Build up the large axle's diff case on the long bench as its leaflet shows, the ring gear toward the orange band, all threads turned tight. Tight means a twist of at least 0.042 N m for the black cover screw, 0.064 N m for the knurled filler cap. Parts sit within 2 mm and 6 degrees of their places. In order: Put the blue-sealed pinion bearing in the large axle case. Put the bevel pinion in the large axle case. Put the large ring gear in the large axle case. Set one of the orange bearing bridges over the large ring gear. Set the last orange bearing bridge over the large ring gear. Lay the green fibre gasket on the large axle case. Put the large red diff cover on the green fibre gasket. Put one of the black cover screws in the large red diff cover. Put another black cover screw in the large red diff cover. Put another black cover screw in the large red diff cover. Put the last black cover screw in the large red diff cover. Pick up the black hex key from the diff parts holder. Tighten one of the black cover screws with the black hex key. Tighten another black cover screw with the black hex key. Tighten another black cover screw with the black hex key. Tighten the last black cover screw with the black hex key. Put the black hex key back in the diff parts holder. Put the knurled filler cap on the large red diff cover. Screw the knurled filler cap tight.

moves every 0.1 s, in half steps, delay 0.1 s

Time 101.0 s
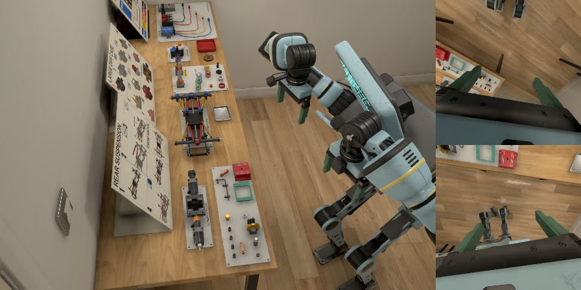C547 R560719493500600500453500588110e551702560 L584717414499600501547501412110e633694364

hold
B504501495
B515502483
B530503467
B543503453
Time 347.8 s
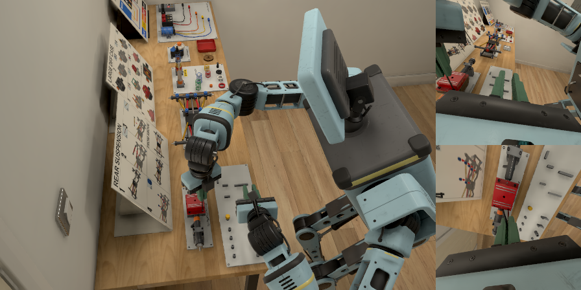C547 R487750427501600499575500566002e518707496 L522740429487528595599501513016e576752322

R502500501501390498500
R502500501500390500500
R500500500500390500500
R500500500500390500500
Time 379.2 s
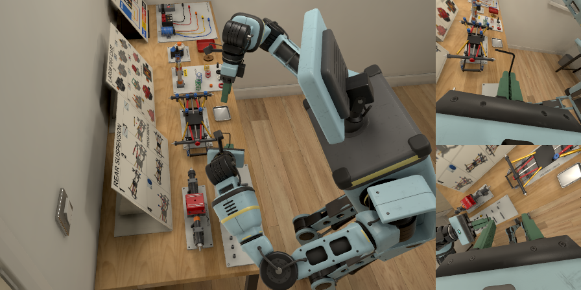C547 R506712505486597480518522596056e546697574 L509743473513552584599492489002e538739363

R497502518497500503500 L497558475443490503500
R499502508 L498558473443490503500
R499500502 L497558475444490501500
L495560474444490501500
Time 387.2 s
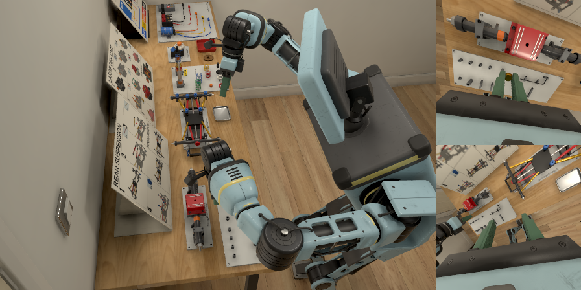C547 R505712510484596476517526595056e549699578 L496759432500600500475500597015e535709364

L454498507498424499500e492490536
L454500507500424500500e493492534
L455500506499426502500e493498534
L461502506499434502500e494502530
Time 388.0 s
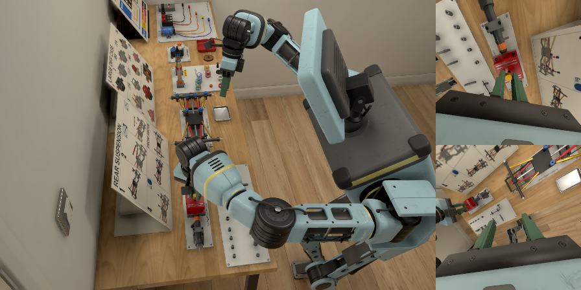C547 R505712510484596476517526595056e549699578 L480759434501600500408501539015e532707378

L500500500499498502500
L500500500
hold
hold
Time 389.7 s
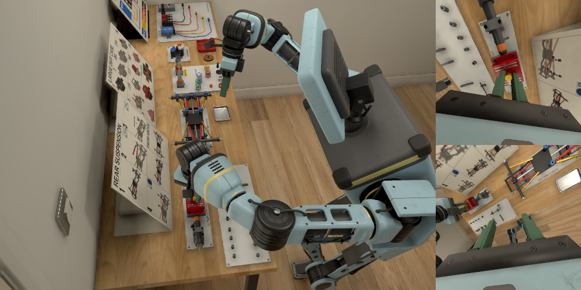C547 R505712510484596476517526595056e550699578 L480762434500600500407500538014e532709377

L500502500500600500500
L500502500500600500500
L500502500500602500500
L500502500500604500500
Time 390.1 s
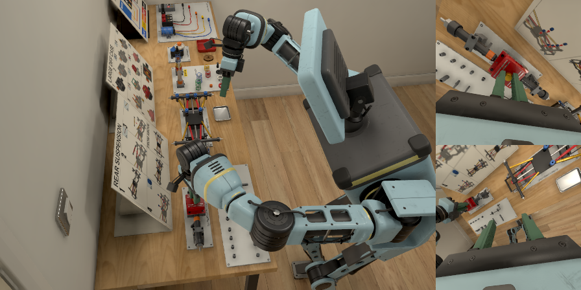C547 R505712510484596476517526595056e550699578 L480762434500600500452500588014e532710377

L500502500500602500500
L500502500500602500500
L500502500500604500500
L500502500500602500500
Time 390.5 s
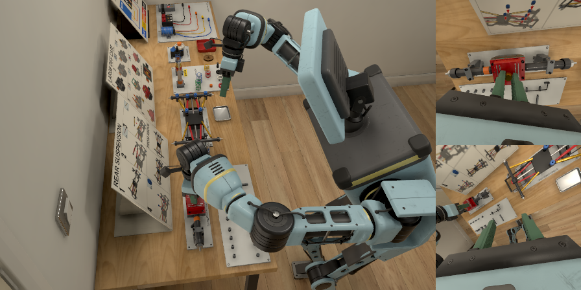C547 R505712510484596476517526595056e550699578 L480762434500600500528500596014e532711377

L500502500500602500500
L500502500500602500500
L500502500500602500500
L499502502500600500500
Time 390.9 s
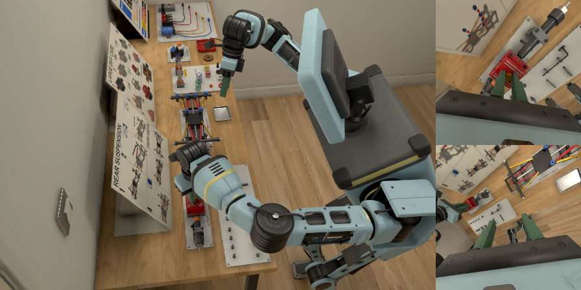C547 R505712510484596476517526595056e550699578 L480762434500600500587500549014e532712377

L499502502500602500500
L500502500500602500500
L500502500500602500500
L500502500500602500500
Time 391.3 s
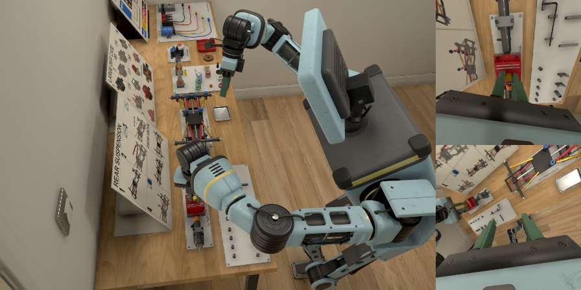C547 R505712510484596476517526595056e549699578 L480762434500600500597500475014e532713377

L500500500500602500500
L499500502500602500500
L499500502500602500500
L500500500500602500500
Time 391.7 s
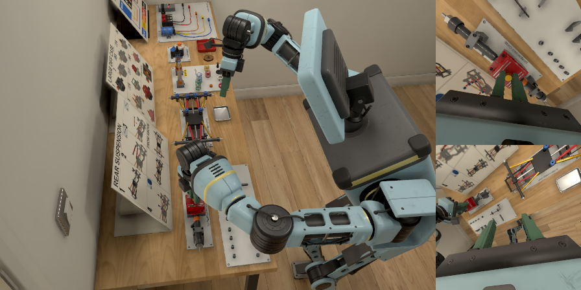C547 R505712510484596476517526595056e549699578 L480762434500600500552500415014e532713377

L500500500500602500500
L500500500500602500500
L500500500500600500500
L499500502500594500500
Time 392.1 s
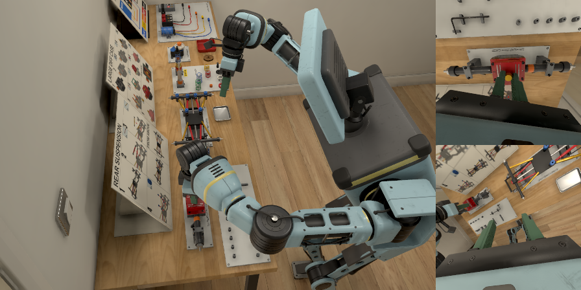C547 R505712510484596476517526595056e550699578 L480762434500600500477500403014e532714377

L499500502500560500500
hold
hold
L500500500500500500500
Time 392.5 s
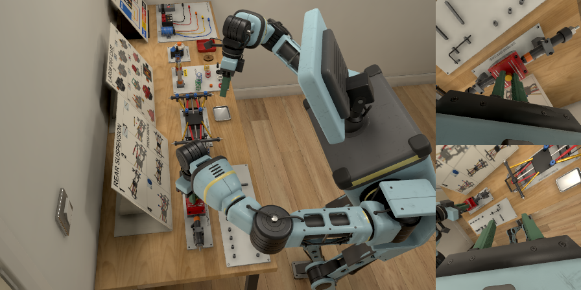C547 R505712510484596476517526595056e549699578 L480762434500600500437500422014e532714377

L500500500500502500510
L500500500500500500507
L500500500500492500500
L500500500500454500500
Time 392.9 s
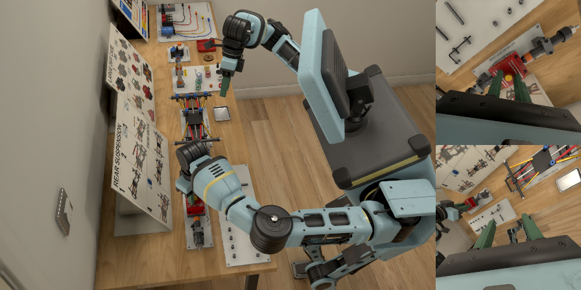C547 R505712510484596476517526595056e550699578 L480762434500600500437500422022e532714377

L500500500500412500500e500492500
L500500500500394500500
L500500500500392500500
L498500499500392500500
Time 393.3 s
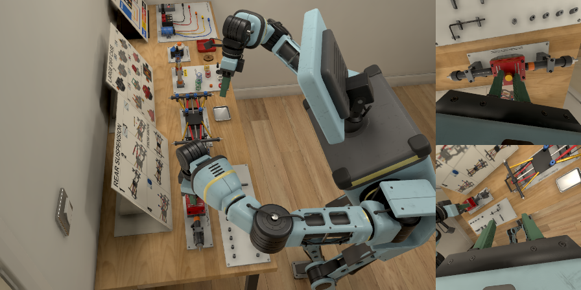C547 R505712510484596476517526595056e549700578 L480762434500600500487500401021e532713377

L500500500500390500500
L500500500500390500500
L500500500500390500500
L500500500500392500500
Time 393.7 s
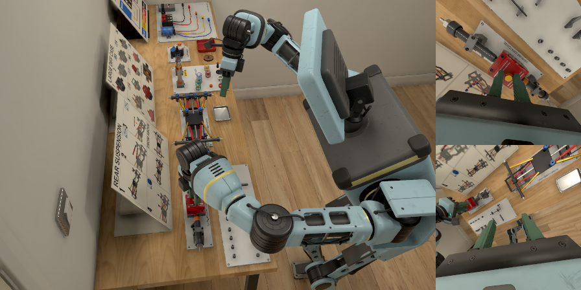C547 R505712510484596476517526595056e549700578 L480763434500600500564500423021e532713377

L500500500500392500500
L500500500500390500500
L500500500500390500500e499492502
L500500500500390500500
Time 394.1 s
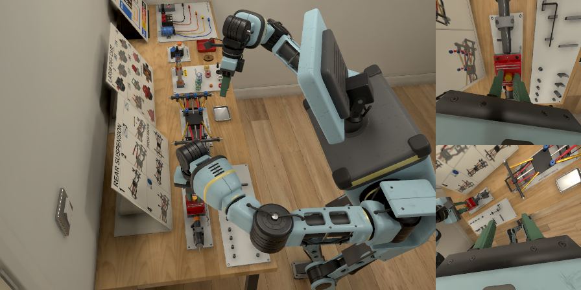C547 R505712510484596476517526595056e549700578 L480763434500600500600500495021e532713377

L500498500500390500500
L500500500500390500500
L500500500500390500500
L500500500500390500500
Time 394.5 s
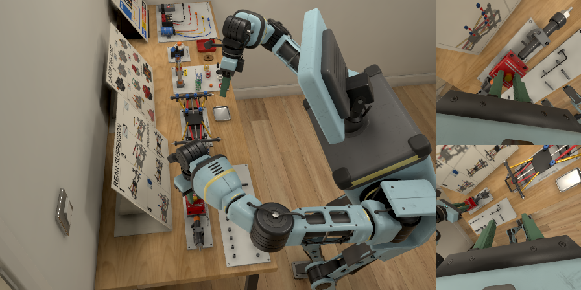C547 R505712510484596476517526595056e549699578 L480762434500600500571500570021e532712377

L501500498500390500500
L500500500500390500500
L500500500500392500500
L500500500500390500500e499488504
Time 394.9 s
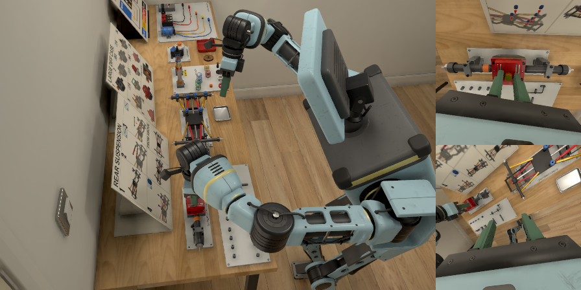C547 R505712510484596476517526595056e549699578 L480762434500600500497500600021e532711377

L500500500500390500500
L500498500500390500500
L500500500500392500500
L500500500500390500500
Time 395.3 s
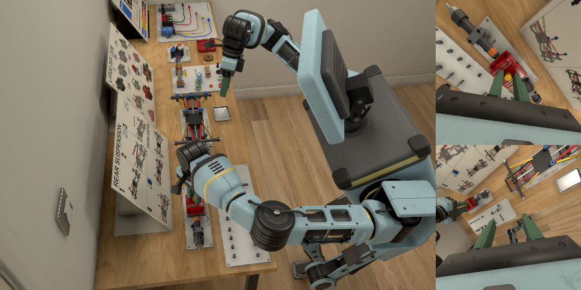C547 R505712510484596476517526595056e549700578 L480762434500600500424500565021e532709377

L500500500500390500500
L500500500500392500500
L500500500500398500500
L500498500500436500500
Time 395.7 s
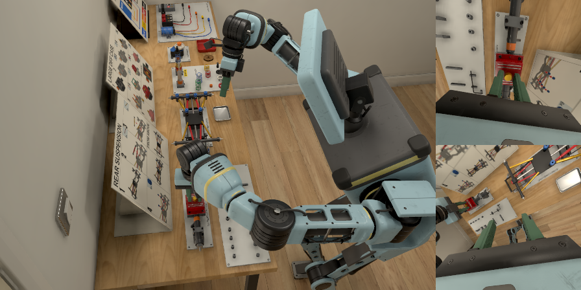C547 R505712510484596476517526595056e549700578 L480762434499600500401499488021e532708377

L500500500501478498500
hold
hold
L500500500500502500479
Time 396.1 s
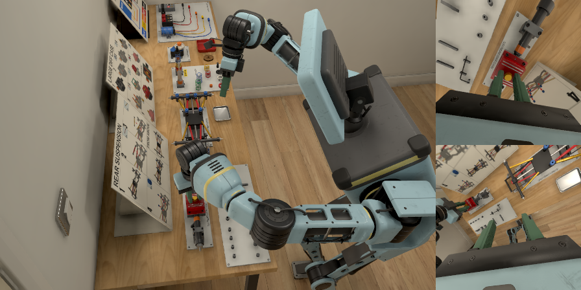C547 R505712510484596476517526595056e549700578 L480762434500600500408500460021e532708377

hold
hold
hold
L500500500499506502500
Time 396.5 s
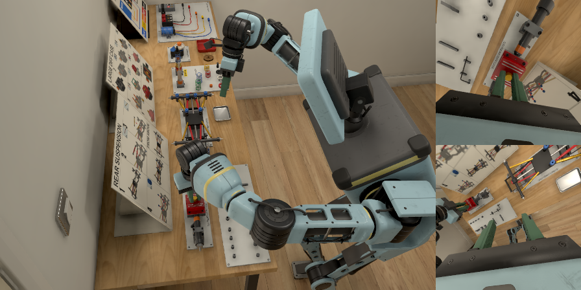C547 R505712510484596476517526595056e549700578 L480762434500600500408500461014e532708377

L500500500499546502500
L500500500500588500500
L500500500500606500500
L500500500500608500500
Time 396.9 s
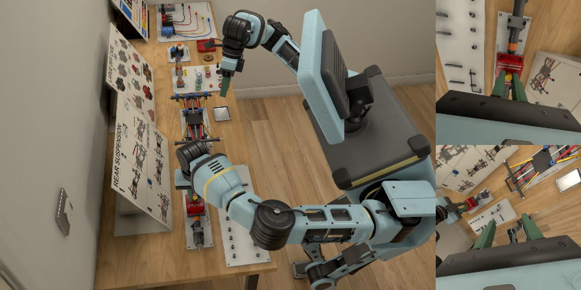C547 R505712510484596476517526595056e549700578 L480762434500600500400500504014e532709377

L500500500500608500500
L500500500500610500500
L500500500500608500500
L500500500500610500500
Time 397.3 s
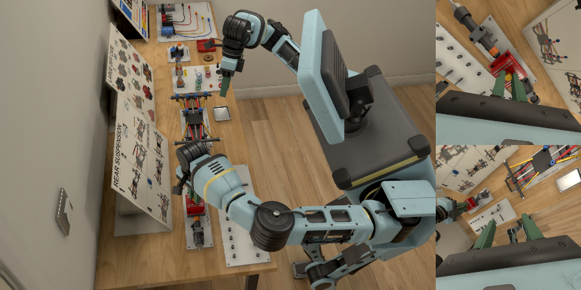C547 R505712510484596476517526595056e549700578 L480762434500600500435500576014e532710377

L500500500500610500500
L500500500500610500500
L500500500500610500500
L499500502500608500500
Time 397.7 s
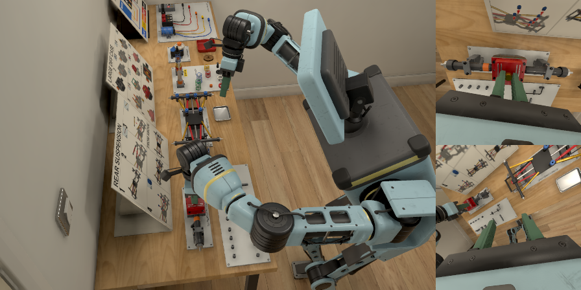C547 R505712510484596476517526595056e549700578 L480762434500600500512500599014e532711377

L499500502500610500500
L499500502500608500500
L499500502500608500500
L499500502500610500500e499498502
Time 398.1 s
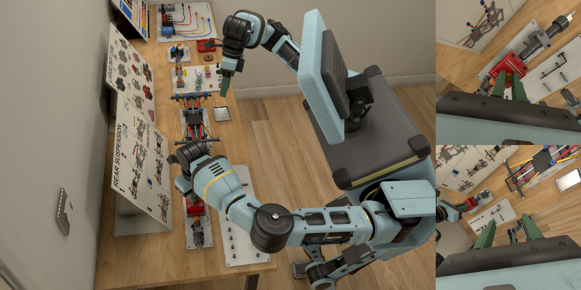C547 R505712510484596476517526595056e549700578 L480763434500600500581500559014e532712377

L499500502500610500500
L499500502500610500500
L499500502500610500500
L499500502500608500500
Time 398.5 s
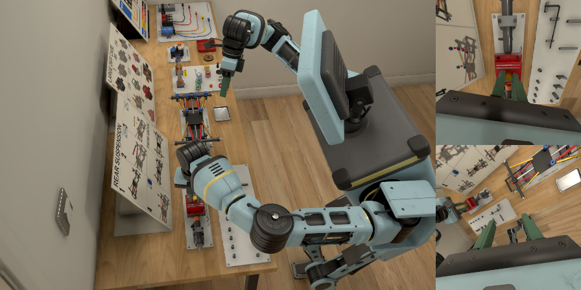C547 R505712510484596476517526595056e549700578 L480763434500600500598500479014e532712377

L499500502500610500500
L499500502500610500500
L499500502500610500500
L499500502500610500500
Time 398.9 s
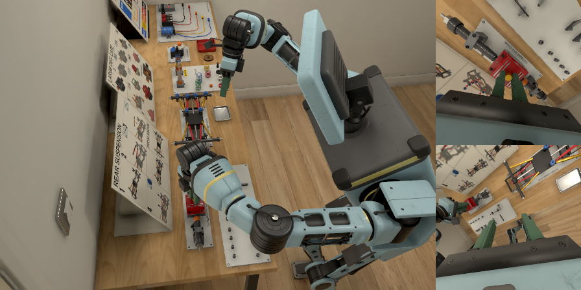C547 R505712510484596476517526595056e549700578 L480763434500600500551500414014e532713377

L500500500500608500500
L500500500500608500500
L500500500500610500500
L500500500500602500500
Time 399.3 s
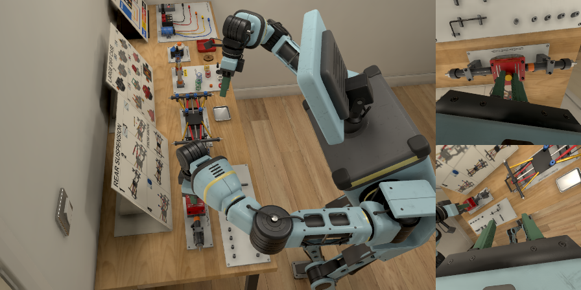C547 R505712510484596476517526595056e549700578 L480763434500600500471500404014e532714377

L500498500500562500500
L500498500500522500500
L500498500500504500500
hold
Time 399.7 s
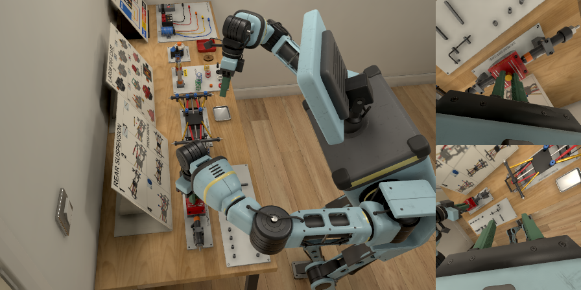C547 R505712510484596476517526595056e549700578 L480763434500600500437500422014e532714377

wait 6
L500496500500500500510
L500496500500500500507
hold
hold
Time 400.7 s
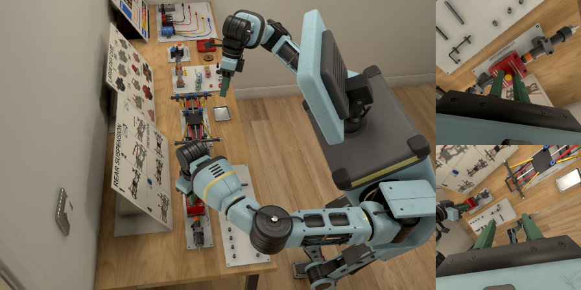C547 R505712510484596476517526595056e549700578 L480762434500600500437500422021e532714377

L500502500500476500500
L500502500500432500500e499494502
L500502500500400500500
L500500500500392500500
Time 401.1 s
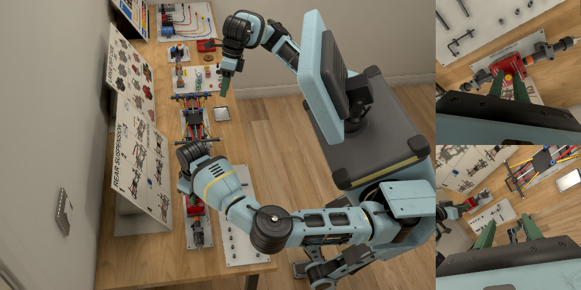C547 R505712510484596476517526595056e549700578 L480762434500600500457500410021e532714377

L500500500500390500500
L500500500500390500500
L500500500500392500500
L500500500500392500500
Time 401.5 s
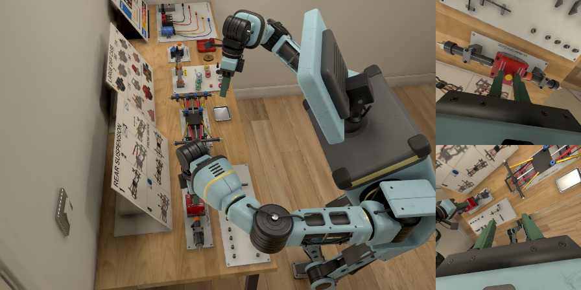C547 R505712510484596476517526595056e549700578 L480762434500600500538500407021e532713377

L500500500500392500500
L500500500500390500500e499494502
L500500500500390500500
L500498500500390500500
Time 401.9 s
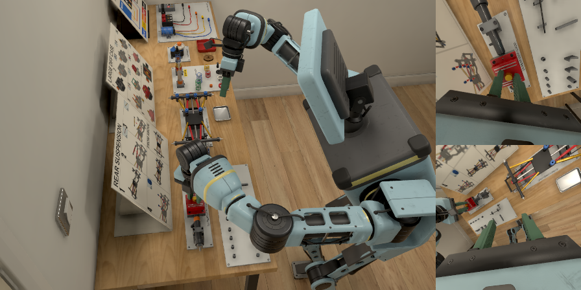C547 R505712510484596476517526595056e549700578 L480762434500600500593500464021e532713377

L500500500500390500500
L500500500500392500500
L500500500500390500500
L500500500500390500500
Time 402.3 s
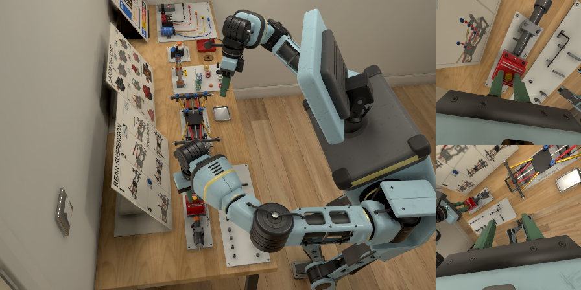C547 R505712510484596476517526595056e549700578 L480762434500600500589500545021e532712377

L500500500500392500500e503490497
L500500500499392502500
L500500500499390502500
L500502500500390500500
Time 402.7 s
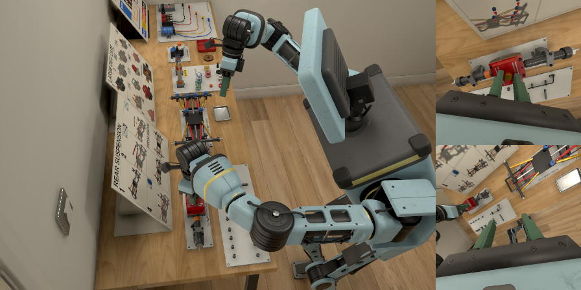C547 R505712510483596476517526595056e550699578 L480762434500600500528500596021e532710377

L500500500500390500500
L500500500500390500500
L500500500500390500500
L500500500500390500500
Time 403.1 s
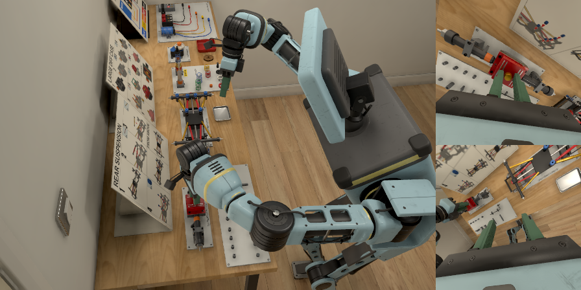C547 R505712510484596476517526595056e550699578 L480762434500600500447500585021e532710377

L500500500500390500500
L500498500500392500500
L500498500500390500500
L500500500500390500500e503486499
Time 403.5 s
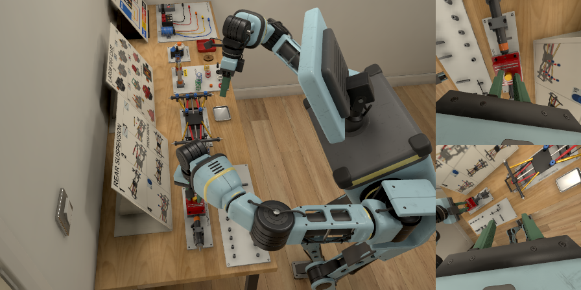C547 R505712510484596476517526595056e550699578 L480762434500600500402500518021e532709377

L500500500500416500500
L500500500500460500500
L500500500500490500500
hold
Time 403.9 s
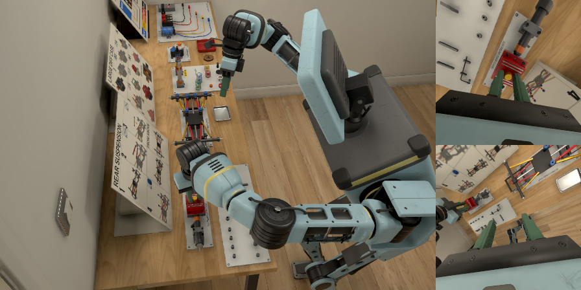C547 R505712510483596476517527595056e549700578 L480762434500600500408500461021e532707378

hold
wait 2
L500502500
hold
hold
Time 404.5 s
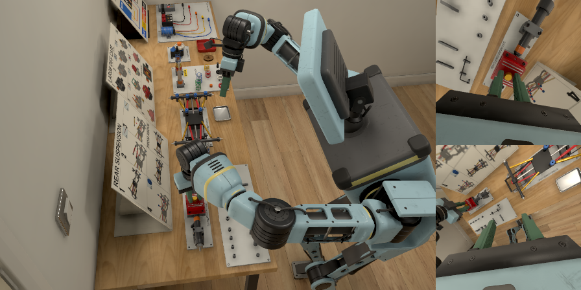C547 R505712510484596476517526595056e549700578 L480762434500600500408500460021e532708378

hold
L500500500500500500479
hold
hold
hold
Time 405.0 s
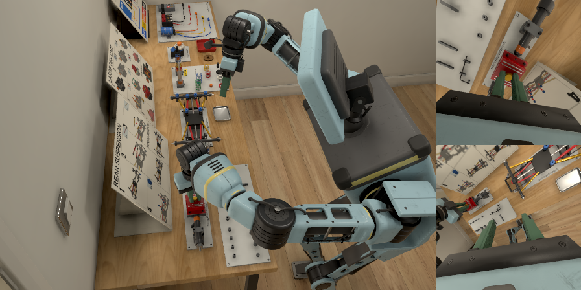C547 R505712510484596476517526595056e549700578 L480763434500600500408500460015e532708378

L500500500500524500500
L500500500500568500500
L500500500500600500500
L500500500500610500500
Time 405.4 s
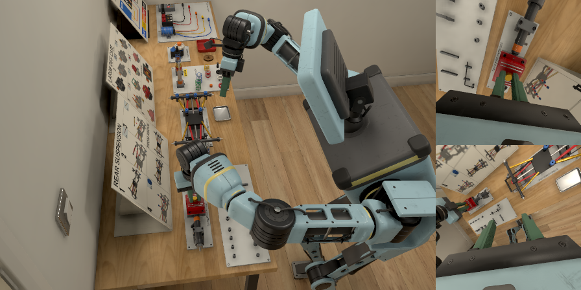C547 R505712510484596476517526595056e549700578 L480763434500600500401500483014e532708377

L500500500500608500500
L500500500500610500500
L500500500500610500500
L500500500500608500500
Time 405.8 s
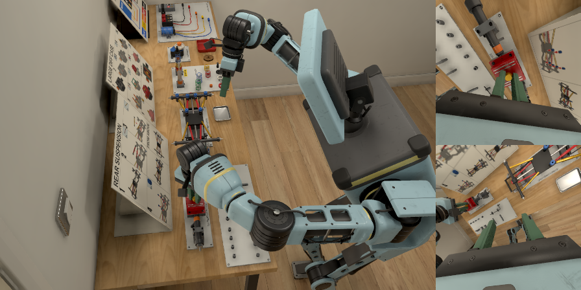C547 R505712510484596476517526595056e549700578 L480763434500600500421500561014e532710377

L500500500500610500500
L500500500500610500500
L500500500500610500500
L500500500500610500500
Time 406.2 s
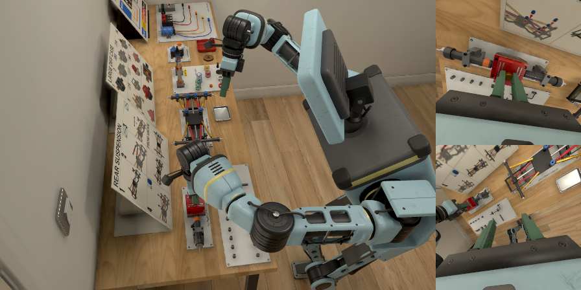C547 R505712510484596476517526595056e549700578 L480763434500600500491500600014e532711377

L500500500500608500500
L500500500500608500500
L500500500500610500500
L499500502500610500500
